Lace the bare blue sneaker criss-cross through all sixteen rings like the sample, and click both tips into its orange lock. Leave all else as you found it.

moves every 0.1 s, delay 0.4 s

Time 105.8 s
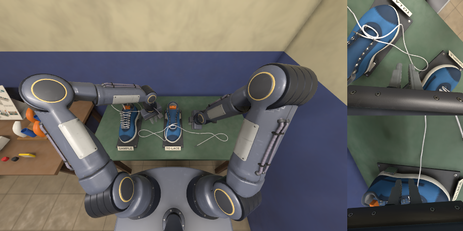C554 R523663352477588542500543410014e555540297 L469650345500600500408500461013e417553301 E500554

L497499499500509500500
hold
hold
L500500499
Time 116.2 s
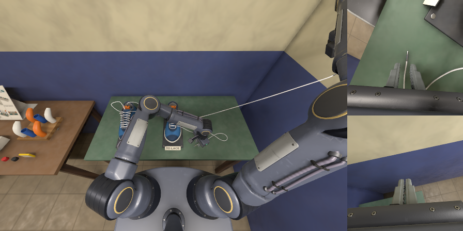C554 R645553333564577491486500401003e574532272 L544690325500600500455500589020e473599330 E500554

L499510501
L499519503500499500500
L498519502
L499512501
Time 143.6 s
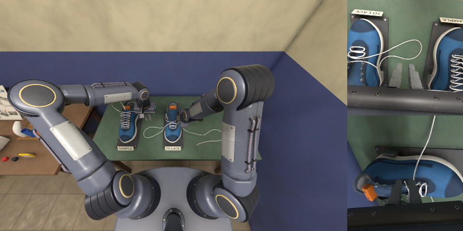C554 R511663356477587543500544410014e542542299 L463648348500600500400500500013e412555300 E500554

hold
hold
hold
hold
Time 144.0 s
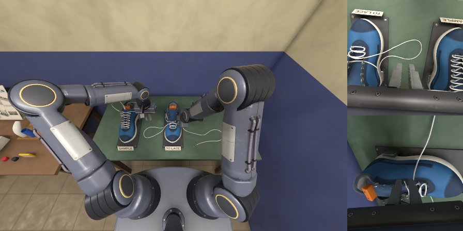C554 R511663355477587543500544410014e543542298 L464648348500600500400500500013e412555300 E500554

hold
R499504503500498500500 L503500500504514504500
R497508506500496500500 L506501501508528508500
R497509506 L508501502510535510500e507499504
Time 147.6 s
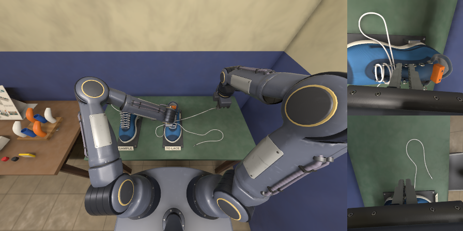C554 R569618349514599510496511401003e561529271 L495663359500586551500449586013e432567320 E500554

R546457491495503487500 L500499499
R546457492496502487500
R546459492497502487500
R546458492498502487500
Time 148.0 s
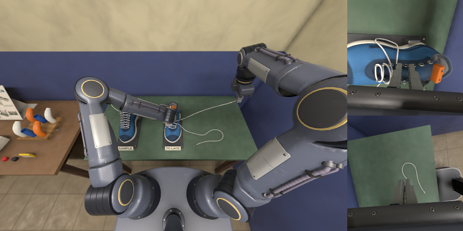C554 R591598345531595499491502400003e563529269 L495663359500586551500449586013e432567320 E500554

R546458492499502486500
R545460492499502487500
R543462492499501488500
R541463493499501489500
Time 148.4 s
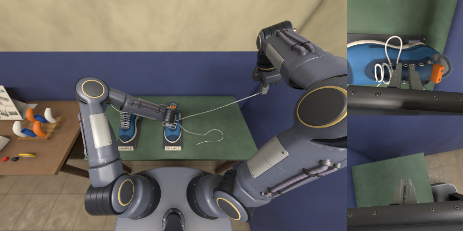C554 R610581342548588494488499401003e564529269 L495663359500586551500449586013e432567320 E500554

R537466494499501491500
R529473495499500494500
R517484496
R505494497500500499500
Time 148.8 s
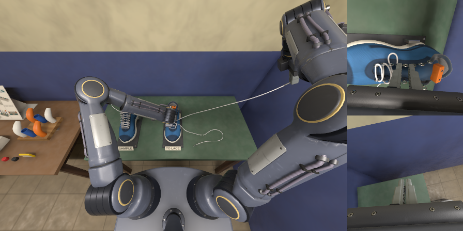C554 R626567340560580492486500401003e565530271 L495663359500586551500449586013e432567320 E500554

R500499498
hold
hold
hold
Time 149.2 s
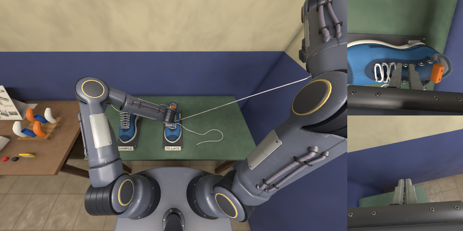C554 R634560339564577491486500401003e566531274 L495663359500586551500449586013e432567320 E500554

R498500499 L499499499
hold
hold
hold
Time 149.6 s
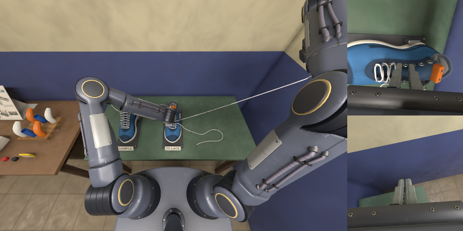C554 R634560339564577491486500401003e566531274 L495663359500586551500449586013e432567320 E500554

hold
hold
L504492486500500500507
L510485472
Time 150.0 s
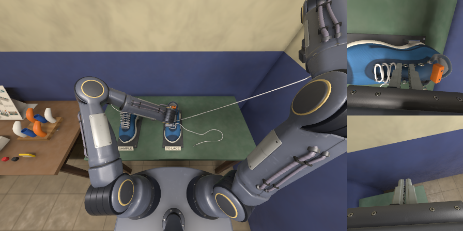C554 R634560339564577491486500401003e566531274 L495663359500586551500449586013e432567320 E500554

L518488460
R499499498 L524497457500499500500
L529506458498498500500e533507510
L533511461495496499500
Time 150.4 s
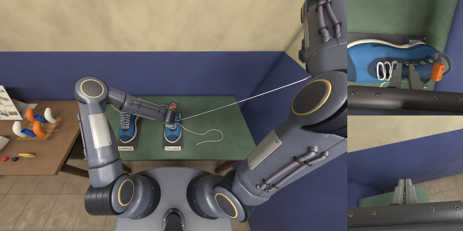C554 R634560339564577491486500401003e566531273 L497660354500586551501449586013e434564318 E500554

L537515467491493498500
L541518472488490497500
L543521479484487496500
L544523485481485495500e529535515
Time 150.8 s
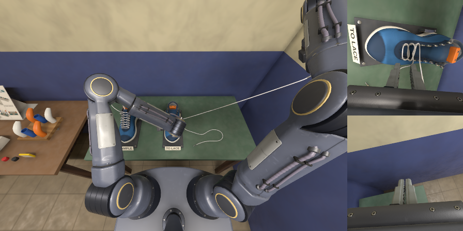C554 R634560339564577491486500401003e566531274 L511662335499588547496453588020e446565321 E500554

Re496500502 L542525491480485495500e524540514
L539527494481486495500e522541512
L534529496483487496500e520540509
L527528497487489497500e517536506
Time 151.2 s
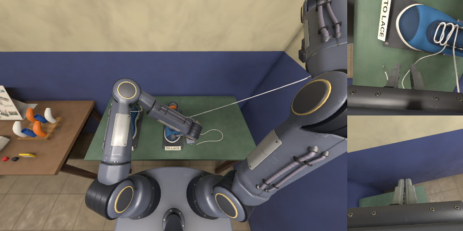C554 R634560339564577491486500401003e565531274 L526670328497596529480471594020e461576326 E500554

L517530497492493497500e513531504
L508530498496497498500e507525503
L501519499
hold
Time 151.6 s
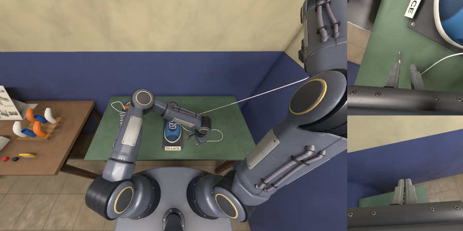C554 R634561339564577491486500401003e565531274 L542683326499600502459498591020e470592330 E500554

L499500500
hold
L499501499
L500510499
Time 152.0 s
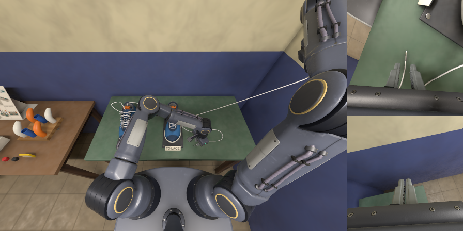C554 R634561339564577491486500401003e565531274 L543690326500600500458500591020e472599331 E500554

L500519500500499500500
L499518500
L499512500
L499505500
L499502499
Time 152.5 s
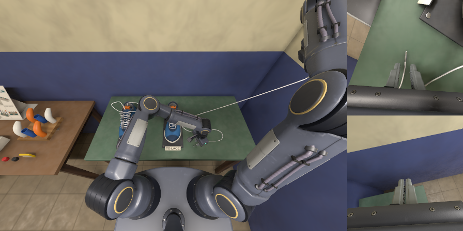C554 R634561339564577491486500401003e565531274 L544693326500600500458500591020e474601331 E500554

hold
L499500499500500500480
hold
hold
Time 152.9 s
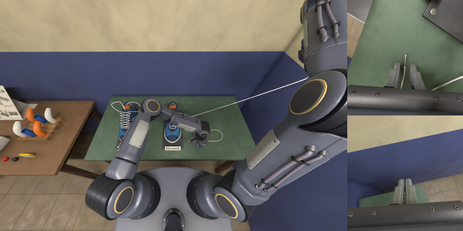C554 R634561339564577491486500401003e565531274 L544698326500600500457500590020e474603331 E500554

hold
hold
hold
hold
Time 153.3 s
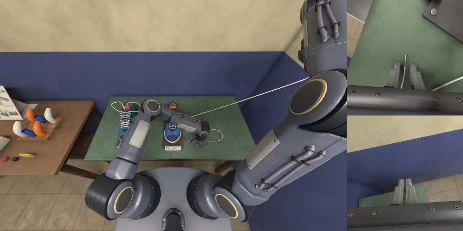C554 R634561339564577491486500401003e565531274 L543698326500600500457500591005e474603331 E500554

hold
L497478503
L494458507501502499500e484477501
L489448510501507498500e477471501
L484454509501512498500e472475501
L479455510502518496500e463477501
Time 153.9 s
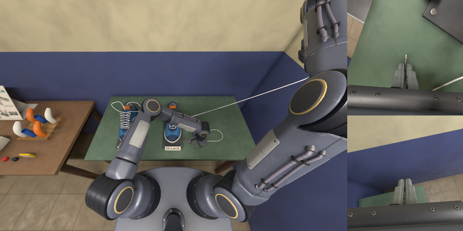C554 R634561339564577491486500401003e565531274 L543698326499600500457500591004e474602331 E500554

L475460510503523495500
L470461511503528494500
L469463511503529494500
L467466513503528494500
